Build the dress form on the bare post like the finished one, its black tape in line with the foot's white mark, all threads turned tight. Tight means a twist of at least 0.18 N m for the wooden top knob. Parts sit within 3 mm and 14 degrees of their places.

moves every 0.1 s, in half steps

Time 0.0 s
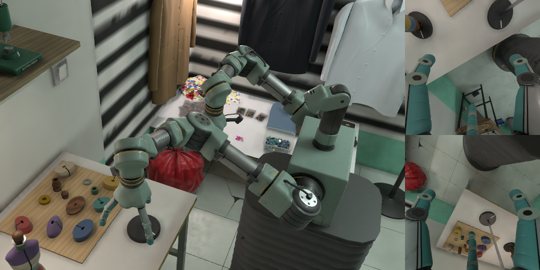C538 R523727522500600500464500407142t500418647i571541647m429541647e551676586 L470722434500600500536500593142t500582647i571459647m429459647e509684488

R503498501 L503496501
R507498512 L511490498
R514498531 L524478493
R525498557 L543458486
R535498584 L559440481
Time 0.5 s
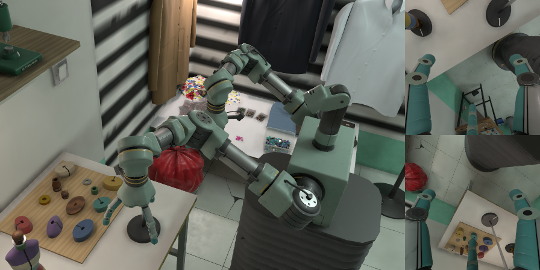C538 R525727528500600500464500407142t500418647i571541647m429541647e553676590 L474718432500600500536500593142t500582647i571459647m429459647e510682488

R543496601 L571430478
R545496608 L576426475
R540498597 L568434477
R531498577 L553446479
R519498547 L534466486
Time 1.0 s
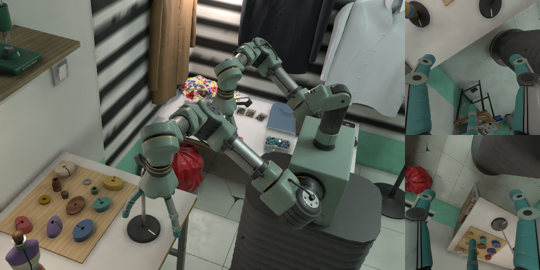C538 R533727549500600500464499407142t500418647i571541647m429541647e566677608 L487705427500600500536500593142t500582647i571459647m429459647e514672486

R511498522
hold
R502498499
hold
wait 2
L504496500
